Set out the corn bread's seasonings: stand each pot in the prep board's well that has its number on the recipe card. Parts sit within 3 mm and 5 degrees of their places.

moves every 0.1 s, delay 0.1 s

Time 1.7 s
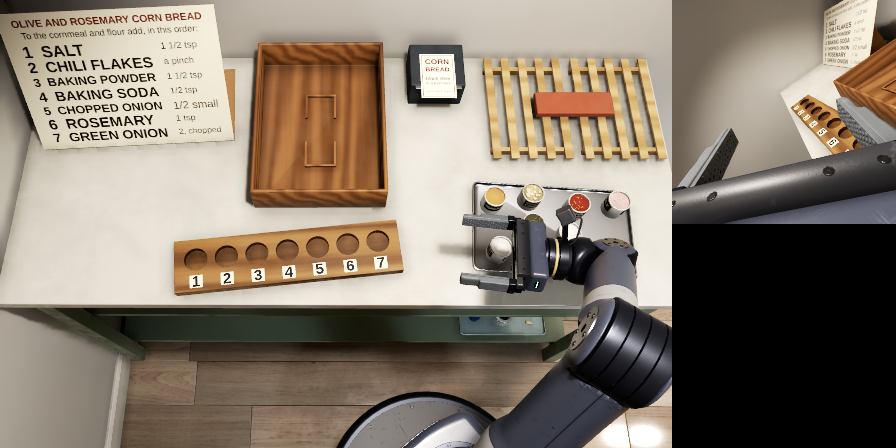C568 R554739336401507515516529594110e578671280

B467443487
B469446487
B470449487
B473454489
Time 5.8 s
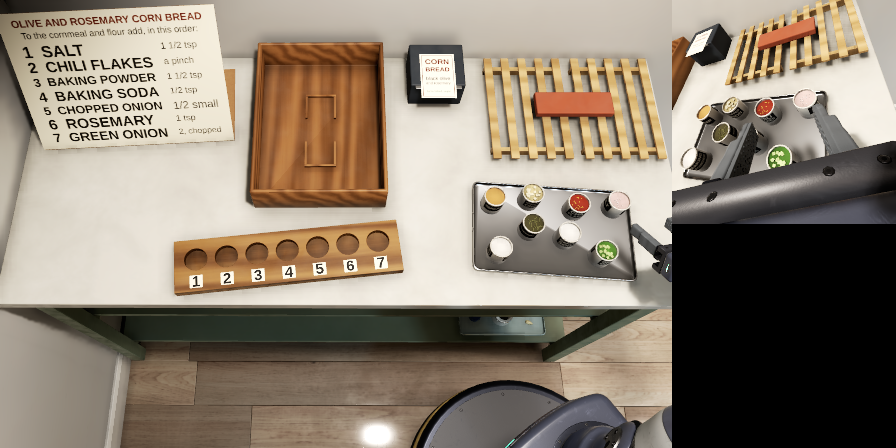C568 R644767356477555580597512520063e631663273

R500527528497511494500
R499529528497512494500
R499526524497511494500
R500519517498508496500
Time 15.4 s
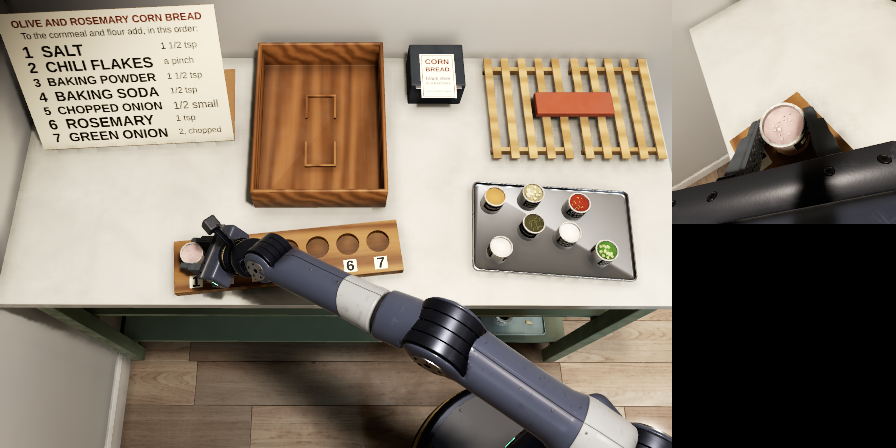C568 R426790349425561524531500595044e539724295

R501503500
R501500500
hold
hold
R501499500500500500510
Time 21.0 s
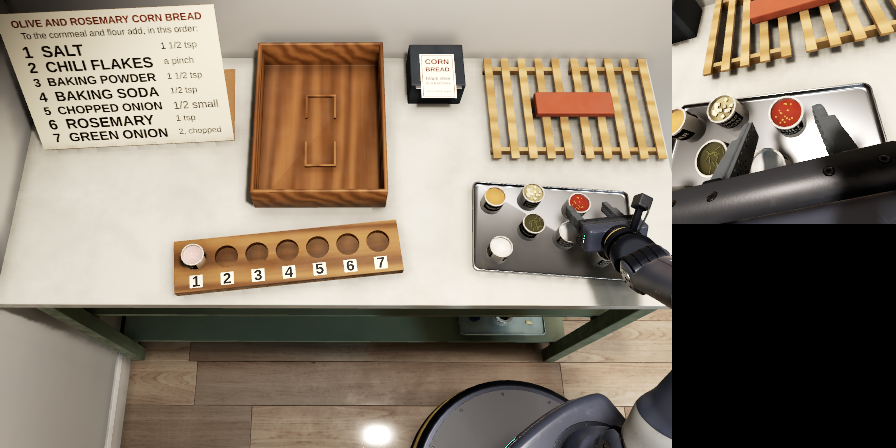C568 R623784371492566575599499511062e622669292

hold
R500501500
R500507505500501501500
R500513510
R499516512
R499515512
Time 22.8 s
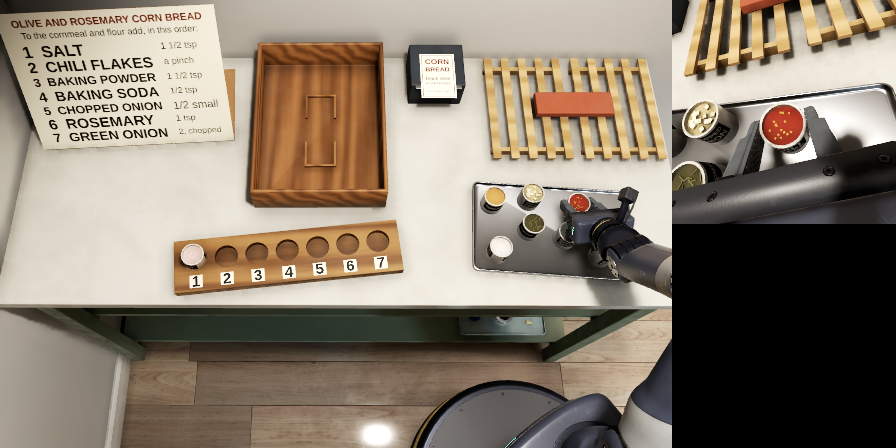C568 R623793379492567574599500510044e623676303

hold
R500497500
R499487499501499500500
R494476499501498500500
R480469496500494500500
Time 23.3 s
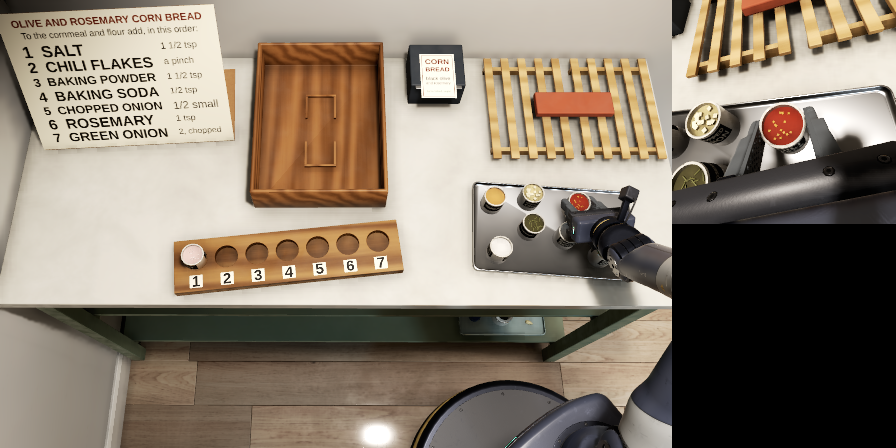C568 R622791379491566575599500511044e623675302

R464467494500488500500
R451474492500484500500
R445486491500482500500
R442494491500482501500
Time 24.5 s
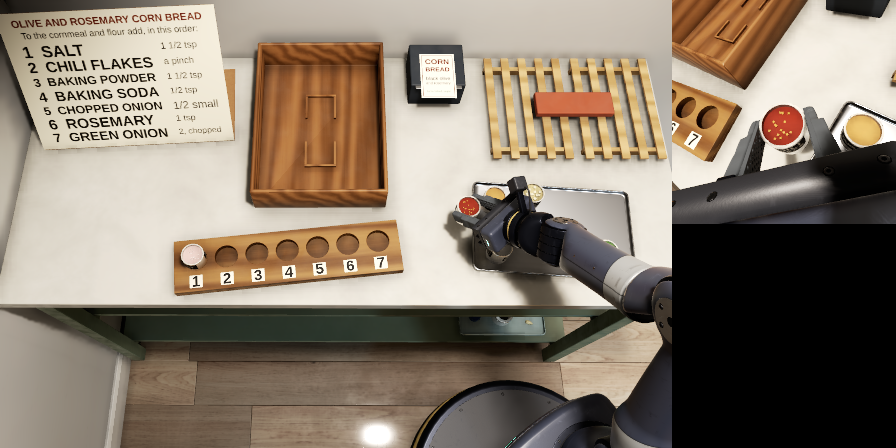C568 R558777369448566554572500569044e603669291

R444499490500488500500
R445499490500489501500
R444499490500489501500
R446499490500490500500
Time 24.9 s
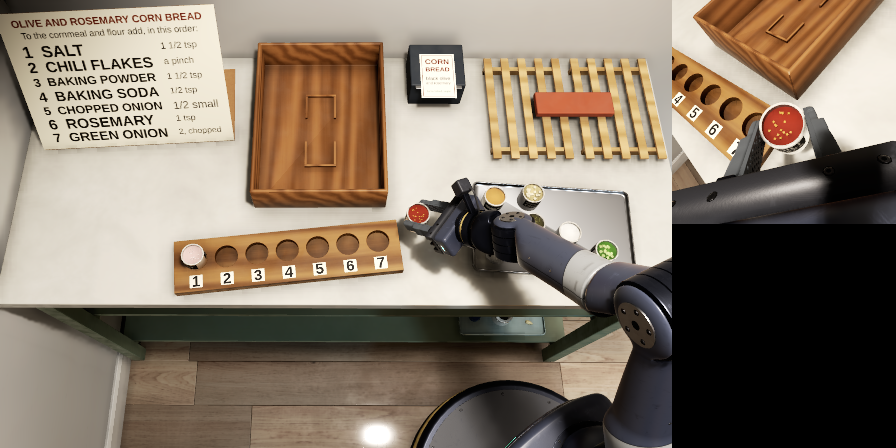C568 R534777365439566544558500581044e593672293

R447499490500491500500
R445498491501493501500
R446499491501494501500
R446499491500494500500
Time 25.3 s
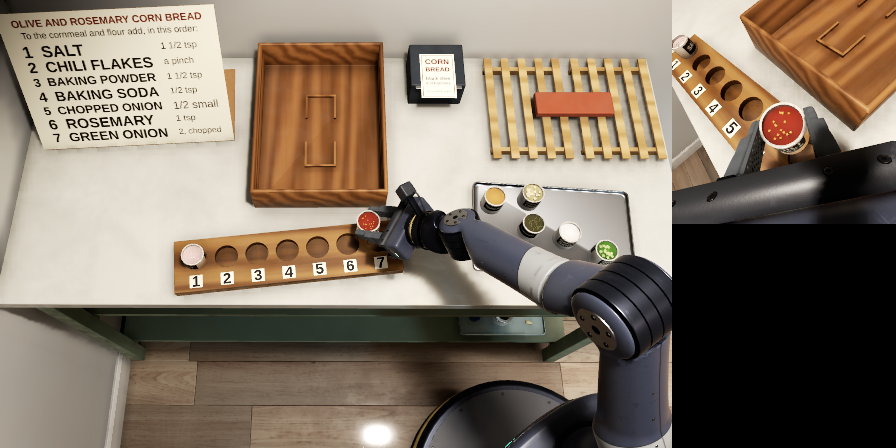C568 R510777361434566536547500588044e583676294

R446499491500495500500
R447499492500496501500
R446499492500497501500
R446500492500498500500
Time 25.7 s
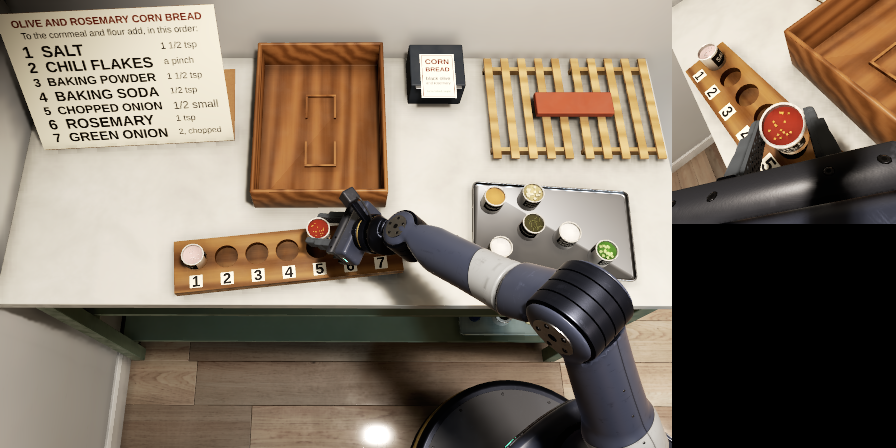C568 R486778357431566530540500592044e571683295

R447501491
R447502492
R448504492
R449508492500501501500
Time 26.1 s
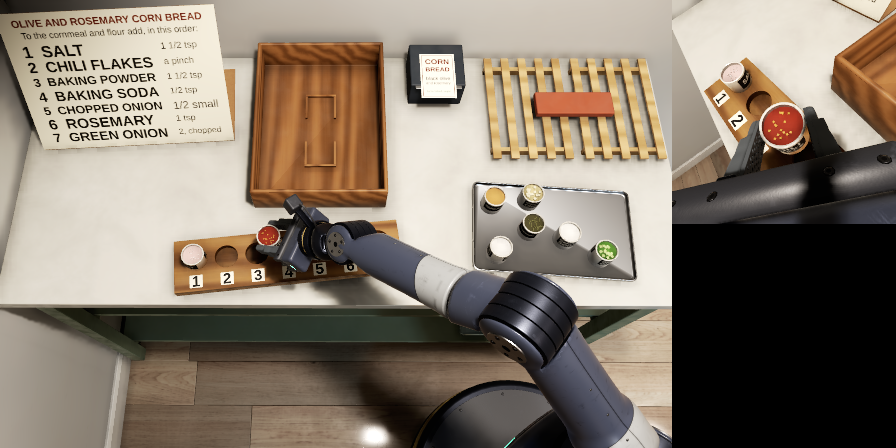C568 R462779354431566529538500592044e558692294

R455510494500502501500
R470511496
R485511497500501500500
R496507500
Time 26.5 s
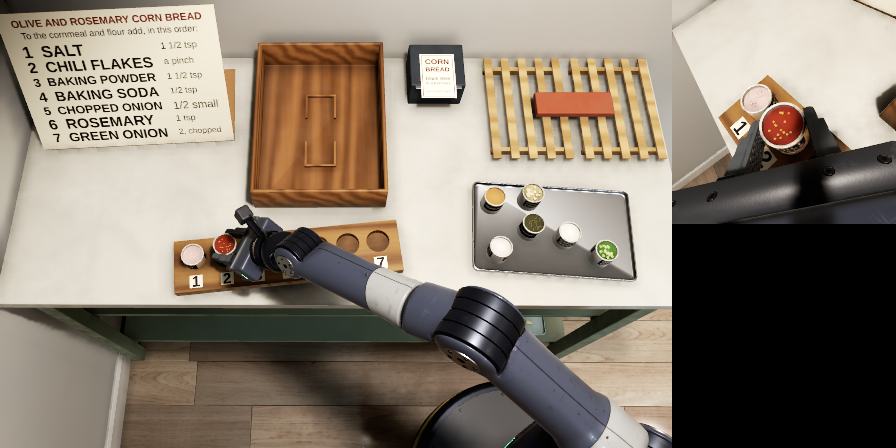C568 R442783351431566530540500592044e547705294

R500504500
hold
hold
hold
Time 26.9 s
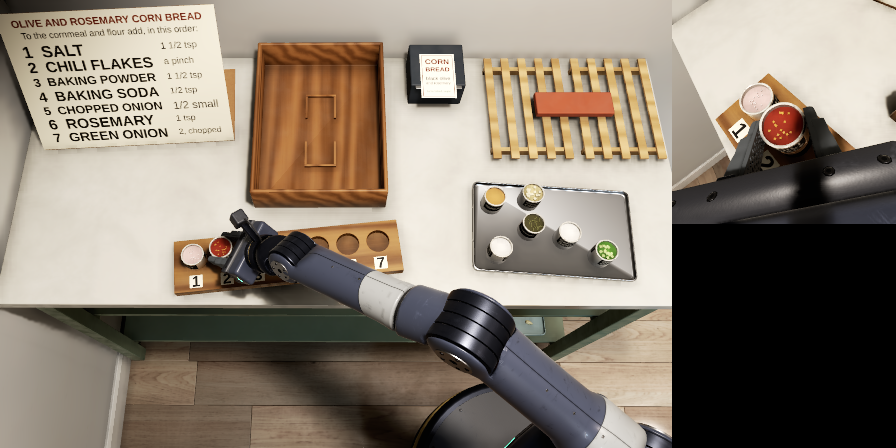C568 R441786351431566530540500592044e545708294

hold
hold
R503498500
hold
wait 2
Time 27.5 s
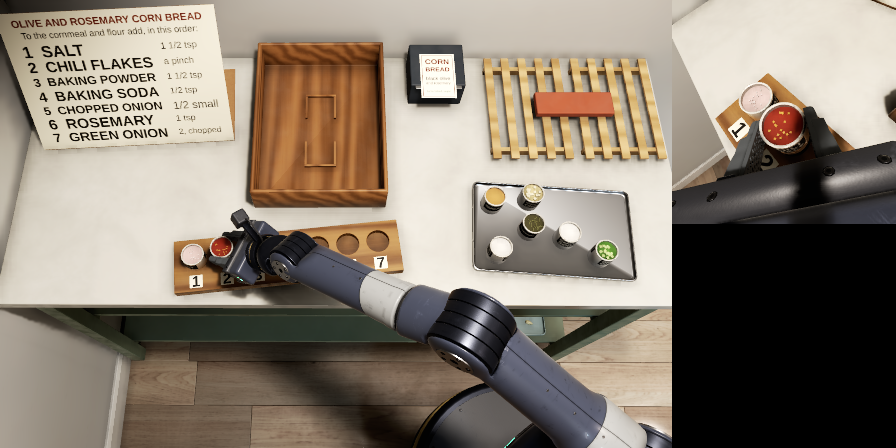C568 R441786351431566530540500592044e546708294

R502501500
R502504500
R502507500
R501508500
R501508500
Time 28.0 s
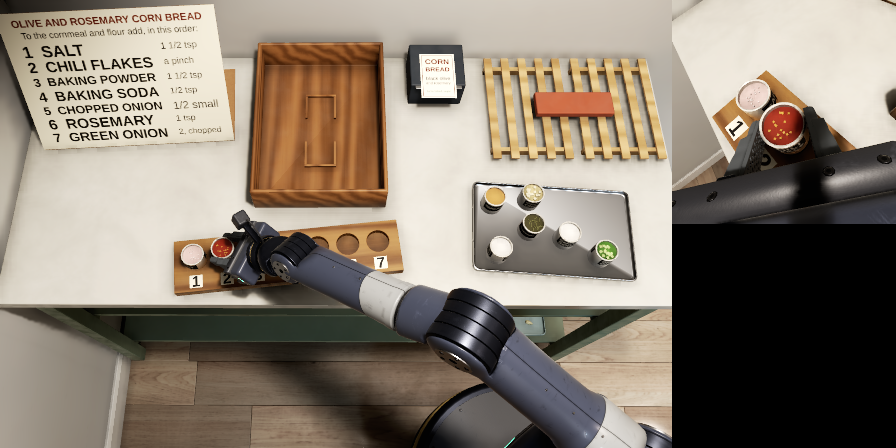C568 R441788351431566530540500592044e545709294

R501507500
R501505500
R501503499500500500510
R502501499500500500506
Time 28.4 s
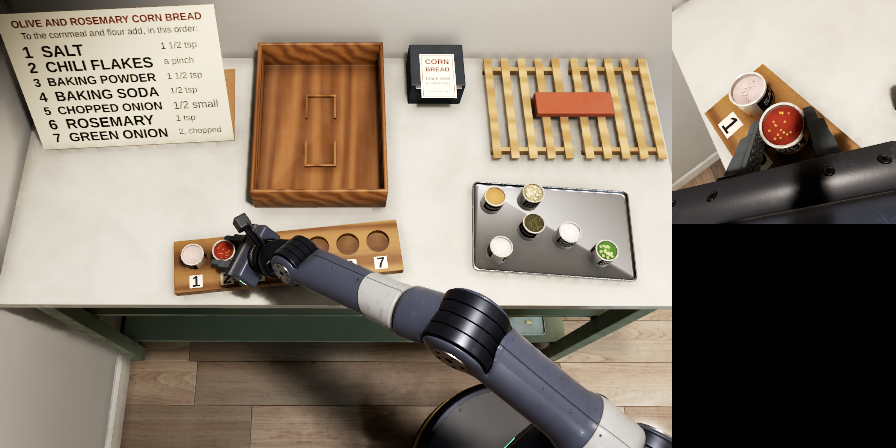C568 R441792351431566530540500592044e544711295

hold
hold
R501499500
hold
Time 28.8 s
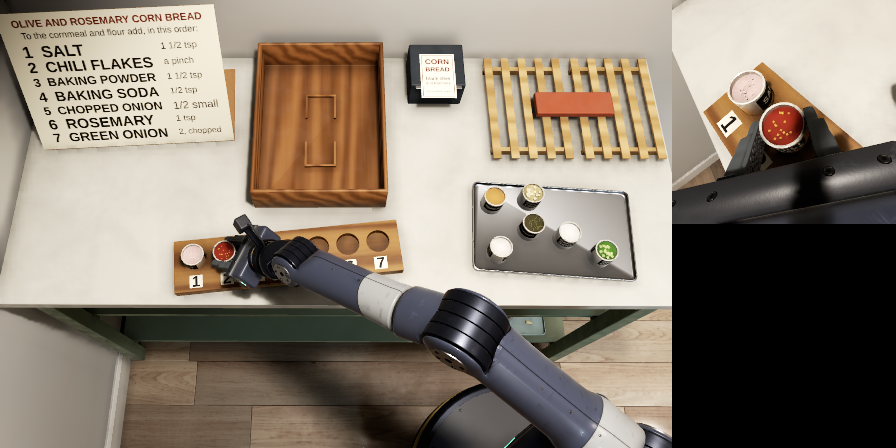C568 R441792351431566530540500592044e544711295

hold
hold
R501496500
R501487500
R503477500
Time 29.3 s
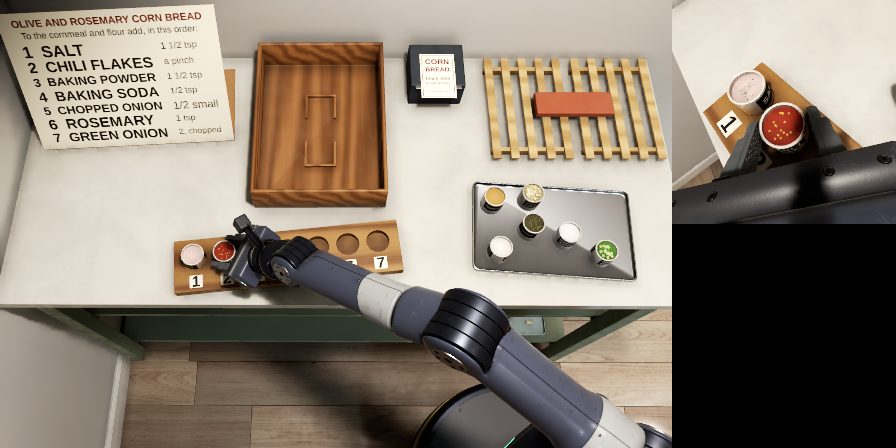C568 R441792351431566530540500592050e544711295

R513475499
R524479499500499501512
R538487498500498501500
R549495498501498501500
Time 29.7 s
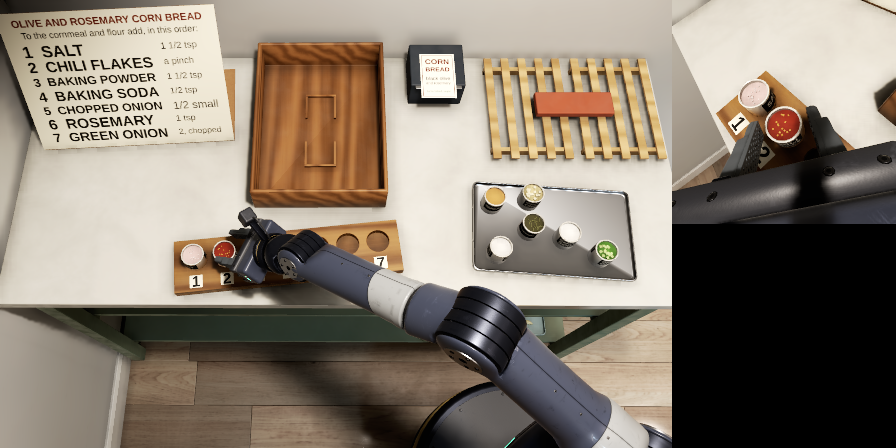C568 R446783351431566530540500592050e549702293

R556498498
R556499498500499500500
R555499498
R556499498500500501500
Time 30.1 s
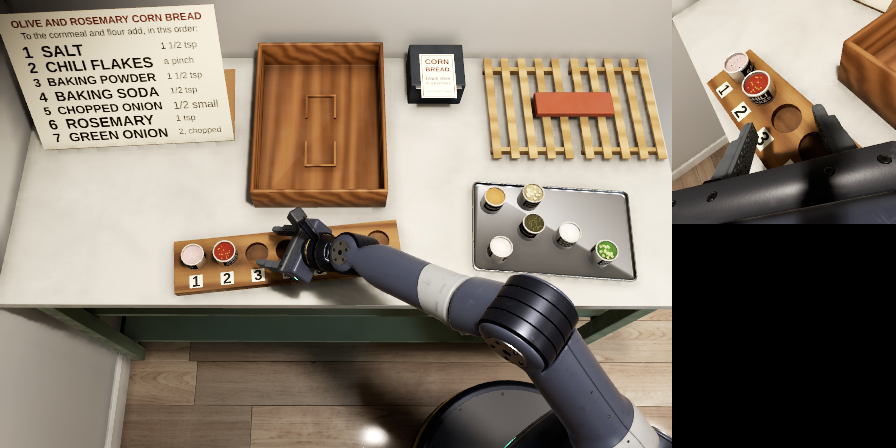C568 R468782350430565529538500592062e561689293

R556499498501501501500
R556500498501502500500
R555500498500503500500
R556499498500504501500
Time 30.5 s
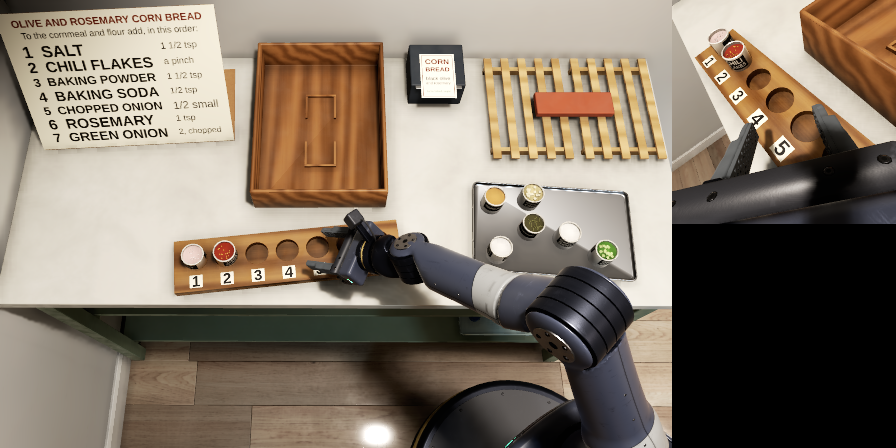C568 R493782349430564531540500592062e573680292

R556499499500505501500
R556500499500505500500
R556500499501506500500
R556500499501508500500
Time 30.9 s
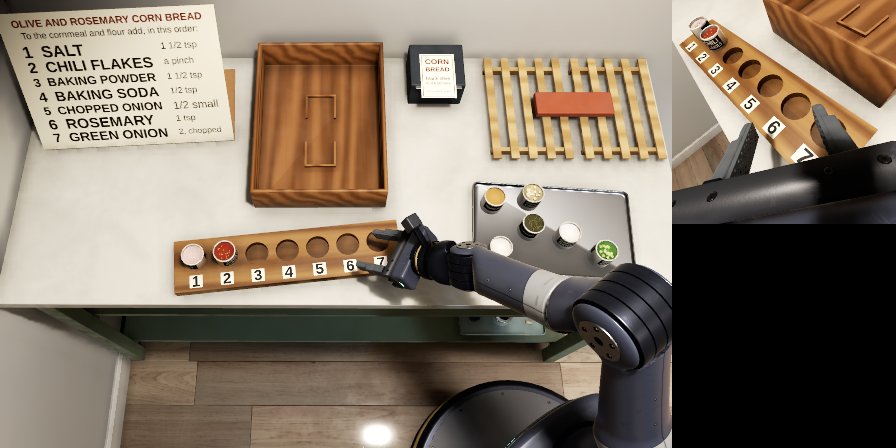C568 R517781348431564535546500589062e585673291

R556500500500509500500
R556500500500509500500
R556500500500510500500
R557500500500512500500
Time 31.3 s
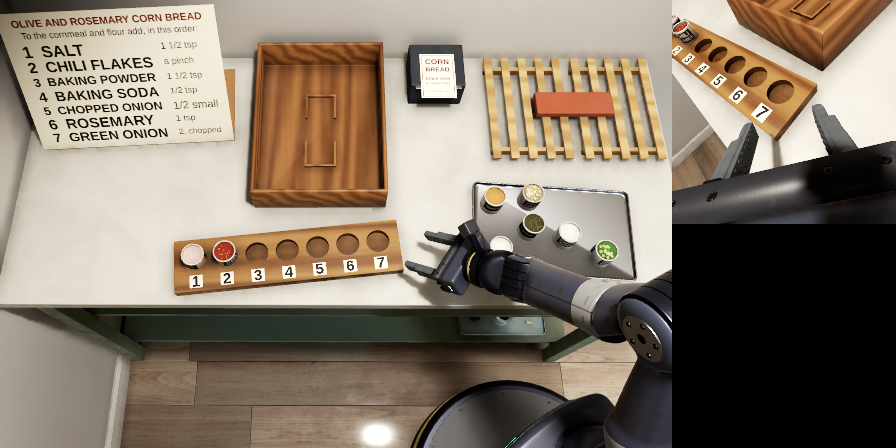C568 R541782348436563544557500582062e595669289

R557500500500513501500
R556501501501514500500
R556502501501515500500
R552503500500514500500
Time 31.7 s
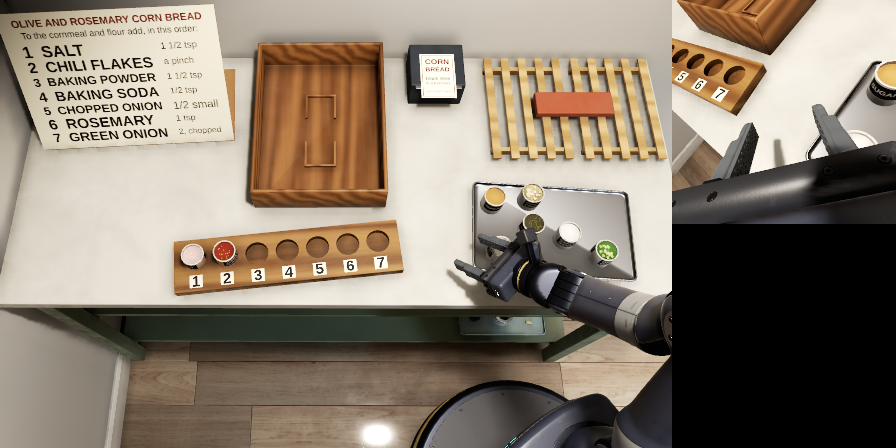C568 R566782348445562556571500570062e605666286

R538503500500511500500
R523503501500507500500
R512503501500504500500
R505503500500502500500
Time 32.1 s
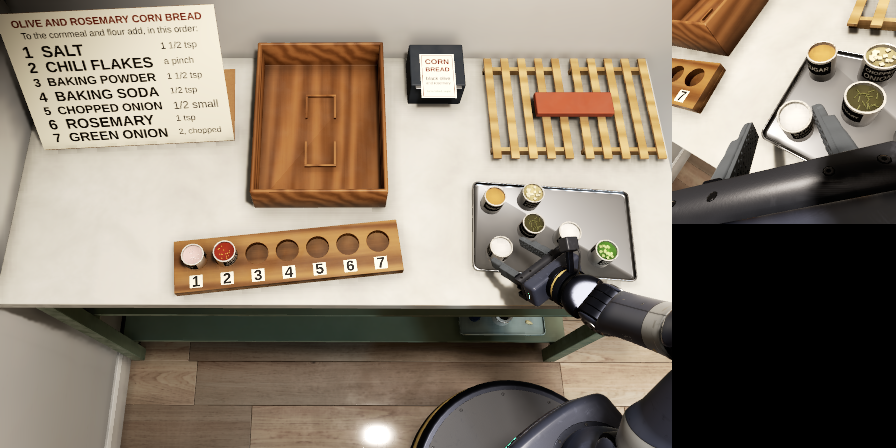C568 R582783348454562564582500558062e611666286

R502501500
hold
hold
hold
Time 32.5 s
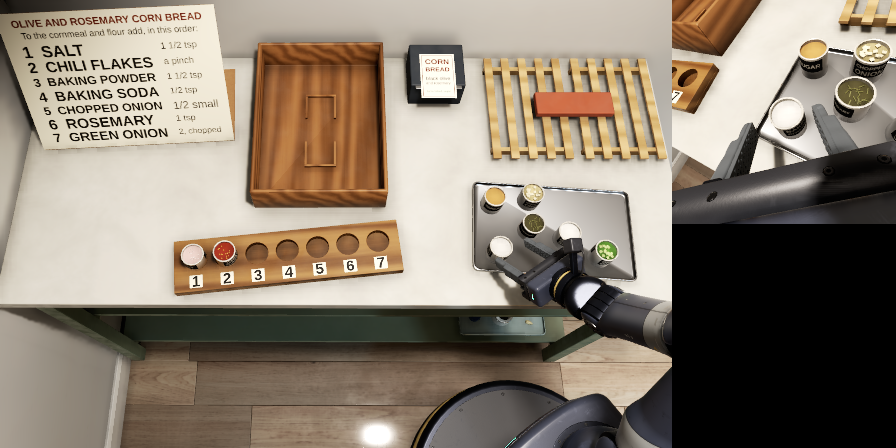C568 R584784348455562565583500556062e612666287

hold
R499500500
R498500500
hold
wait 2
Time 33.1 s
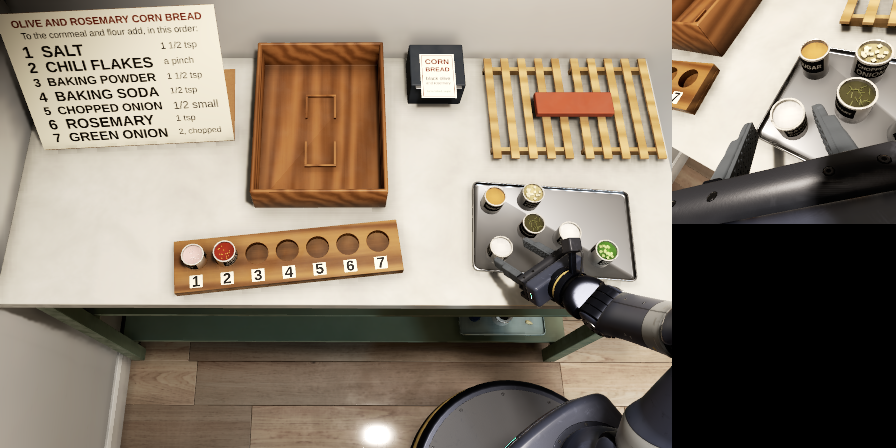C568 R583784348456562565583500556062e612666287

R498507504
R496514509500500499500
R495517511
R494516510
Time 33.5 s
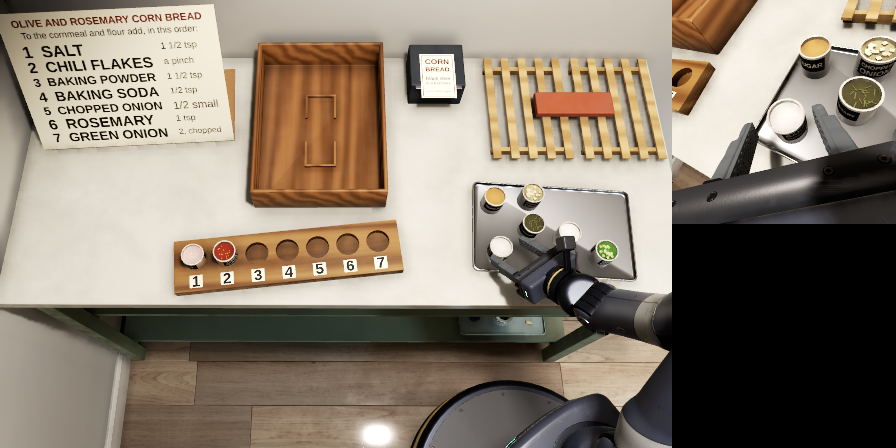C568 R582788351456562565583500556062e611668292

R495512508
R496508506
R497505504
R499503502
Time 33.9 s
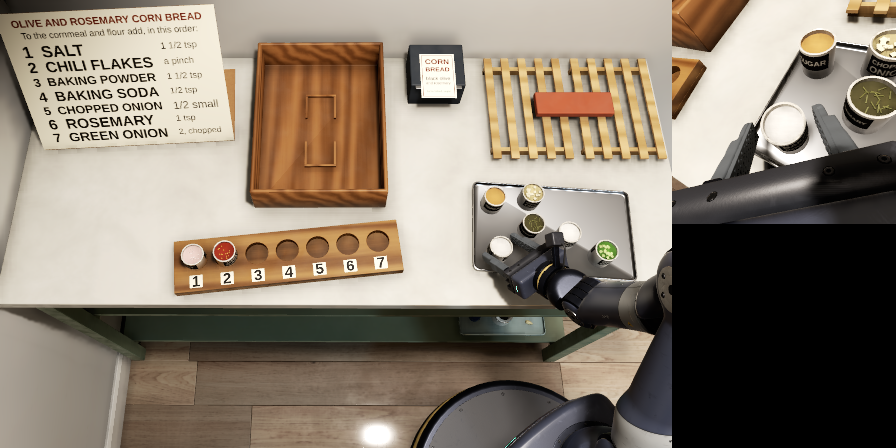C568 R580793354456562565582500557062e608673299

R500501501
hold
hold
R500500499500500500472
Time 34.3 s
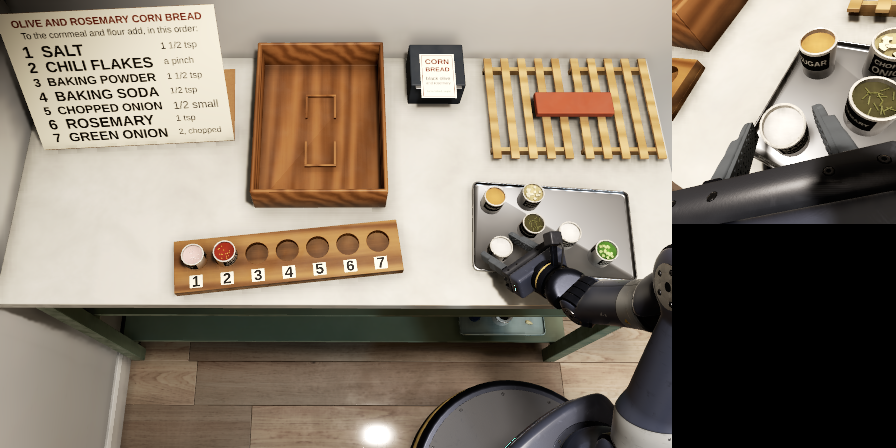C568 R580793355456562565583500556062e608674301

hold
hold
hold
hold
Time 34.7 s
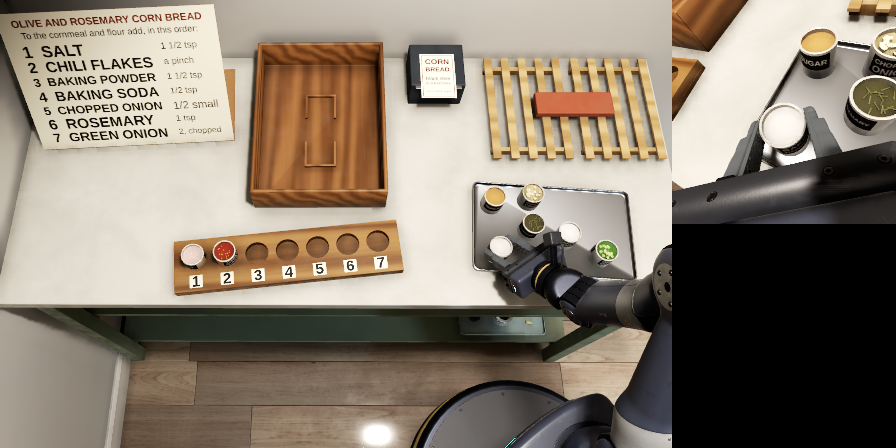C568 R580793355456562565583500556044e608674301

hold
R500498500
R496489500
R488480500500498500500
R472478499500495500500
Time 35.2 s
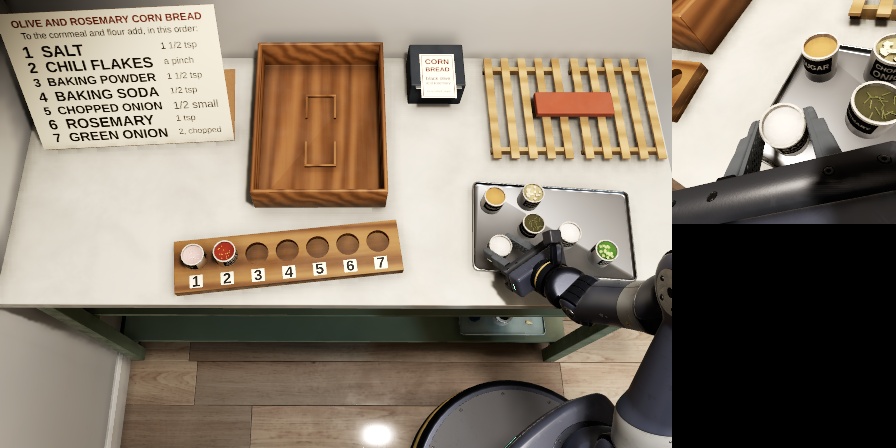C568 R578790355456562565582500557044e608673299

R456480499500493501500
R448485498500492501500
R445489499500492500500
R446493499500492500500
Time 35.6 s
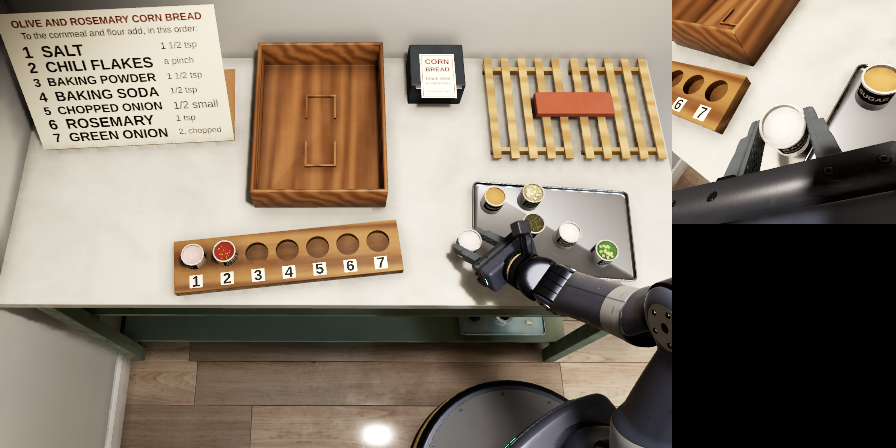C568 R559783354449562560576500565044e601668290

R446495498500491501500
R446496498500491501500
R445497499500491501500
R445498499500491500500
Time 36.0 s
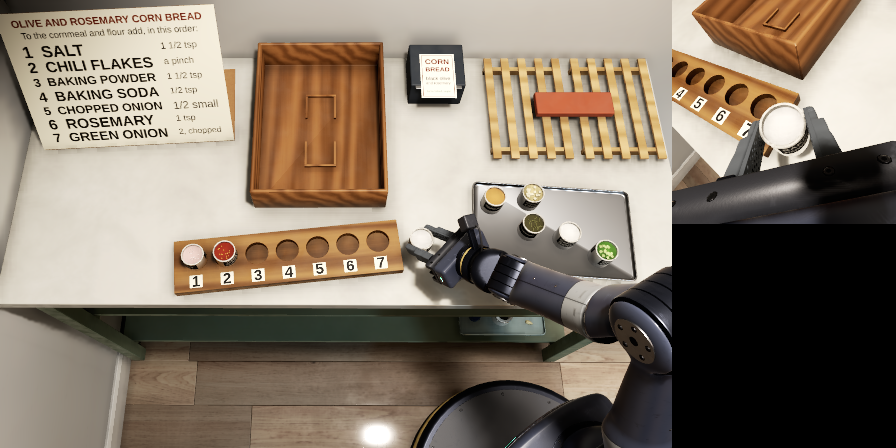C568 R535781354442562553567500574044e592670289

R446499498500491500500
R446499498501491501500
R446499498500491501500
R446499498500491500500
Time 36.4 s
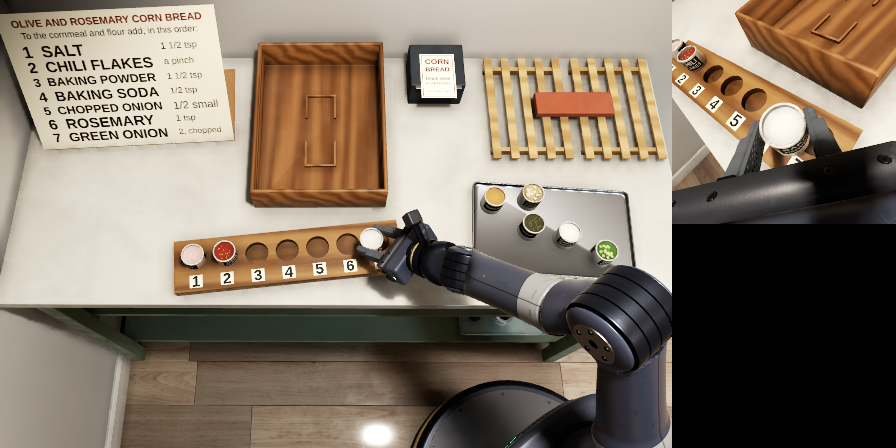C568 R511781354435562545557500582044e582674290

R447499498500492500500
R447500499500492501500
R446500499500491501500
R448501498500491500500
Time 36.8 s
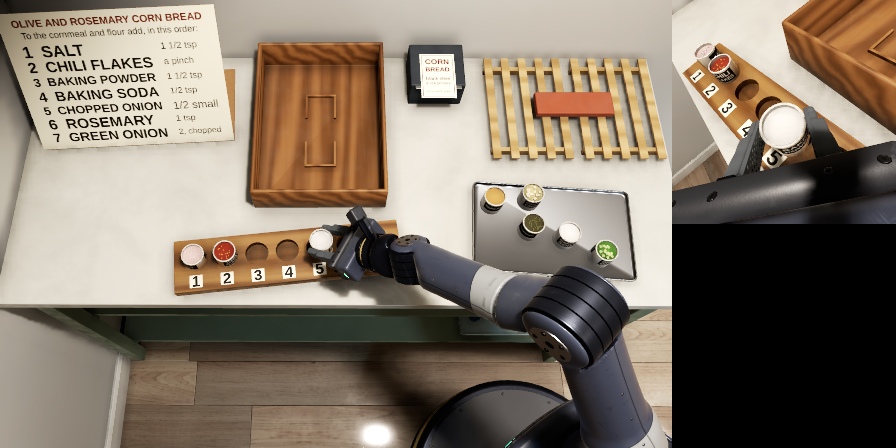C568 R487782353430562536546500589044e571681293

R448501498500492500500
R449503499500492501500
R454504499500492501500
R468505499500495500500
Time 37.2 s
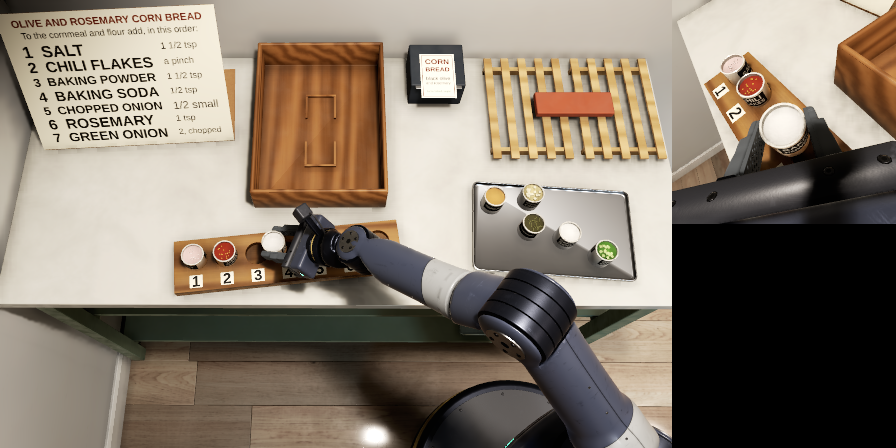C568 R464783353426562527534500594044e560692295

R482505499500497500500
R493504500
R499503500
hold
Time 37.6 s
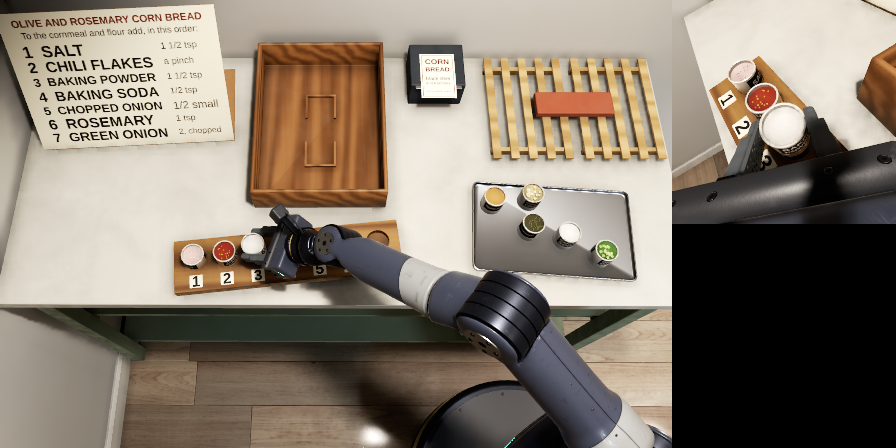C568 R456786352425562524531500595044e554699297

hold
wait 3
R503498500
hold
hold
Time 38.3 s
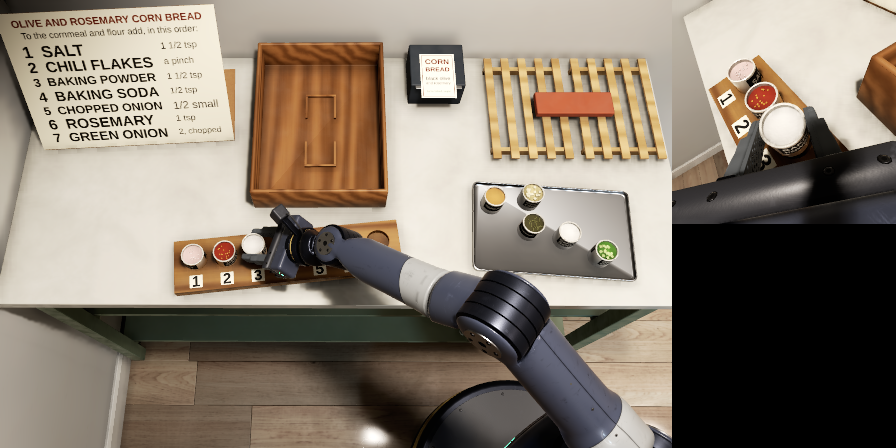C568 R456786352425562524531500595044e554699297

hold
R501502500
R501505500
R501508500
R501508500
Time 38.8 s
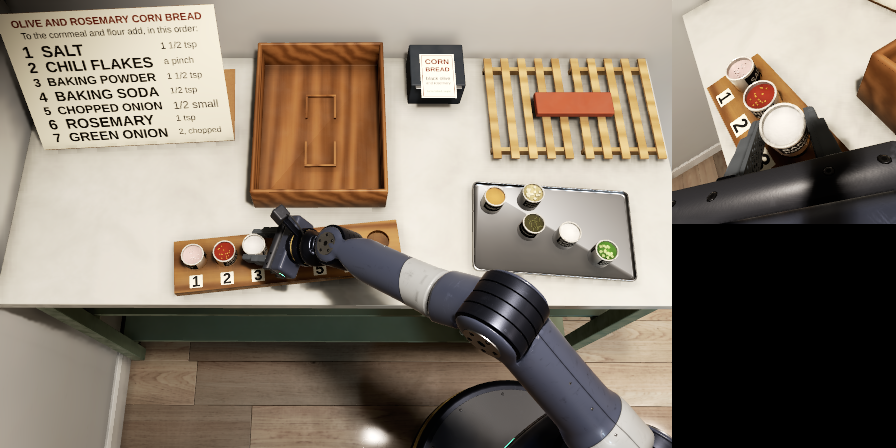C568 R456787352425562524531500595044e554700297

R501508500
R501508500
R501506500
R501502500500500500510
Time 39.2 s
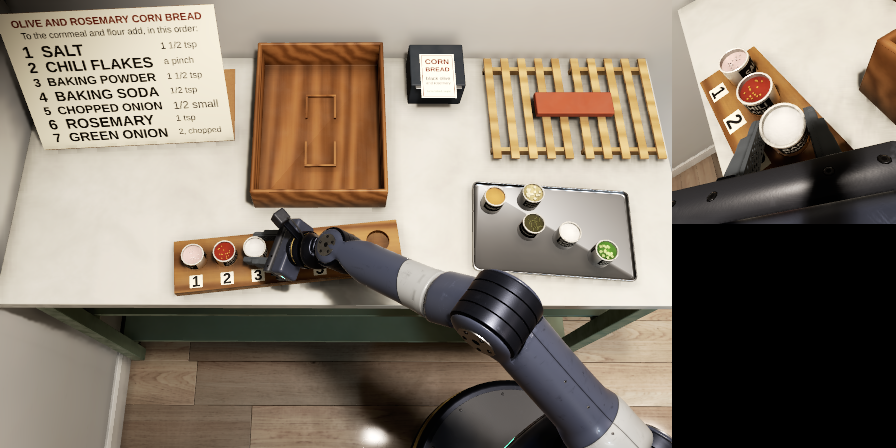C568 R456791353425562524531500595044e553702298

R501500500500500500506
hold
hold
R502497499
